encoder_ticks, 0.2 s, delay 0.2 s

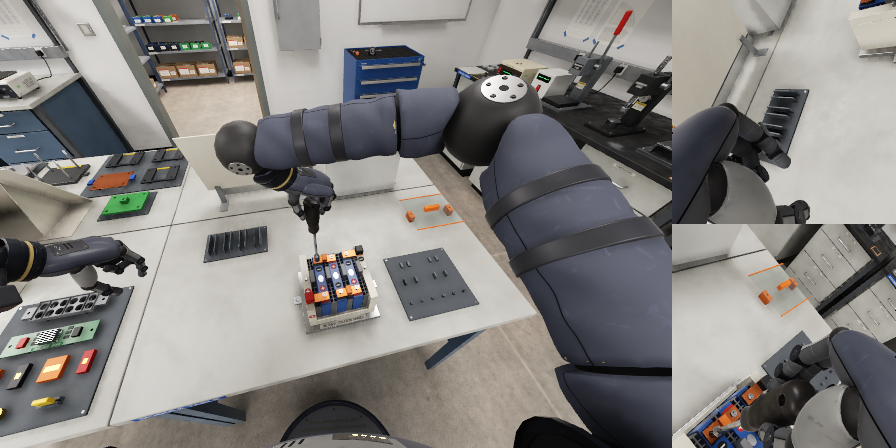R joints 106 -2 -102 85 84 -109 142, 508 29 303, 1 0 -100, 51 -86 0, 26, tips 15 25 124, 24 64 126, 6 67 125, -10 42 56, -22 42 51. L joints 109 105 -111 122 97 -55 -21, 389 401 243, 0 0 -100, -82 57 0, 19, tips 15 -23 125, 16 -70 125, 6 -43 74, -10 -40 66, -21 -39 59. Torso joints 865. Base. Camera 129 -3 675, 67 -4 -74, -5 -100 0
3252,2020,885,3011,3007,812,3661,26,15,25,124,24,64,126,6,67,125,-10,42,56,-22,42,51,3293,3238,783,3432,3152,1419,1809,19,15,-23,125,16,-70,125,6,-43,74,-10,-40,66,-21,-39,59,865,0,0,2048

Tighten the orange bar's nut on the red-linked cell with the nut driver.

3257,1923,811,2761,3260,739,3947,11,18,44,119,23,54,123,6,57,122,-11,42,57,-21,41,52,3293,3238,782,3433,3152,1420,1809,19,16,-23,125,15,-70,125,6,-44,74,-10,-40,66,-21,-39,59,866,0,0,2048
